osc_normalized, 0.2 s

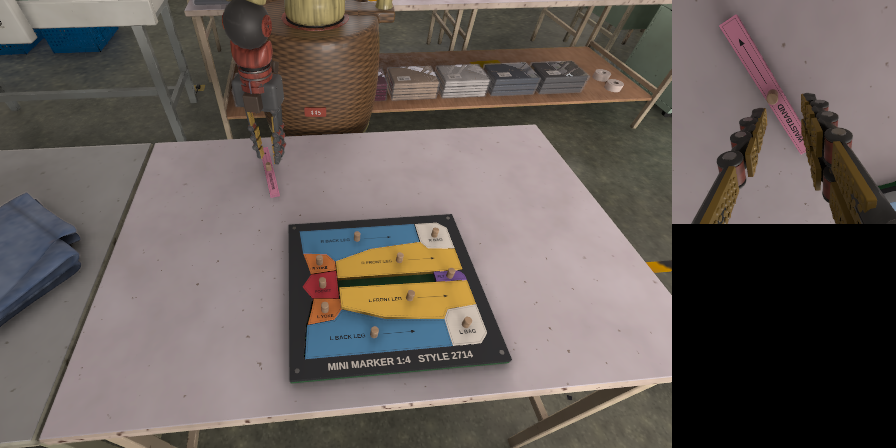R 403 -101 876, 1 1 -100, 20 98 1, 34. Base. Camera 1087 53 1401, -65 1 -76, 0 100 1

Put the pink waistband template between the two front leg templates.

[-0.043, -0.056, -0.054, 0.001, 0.005, 0.083, 0.49, 0.000, 0.000, 0.000]
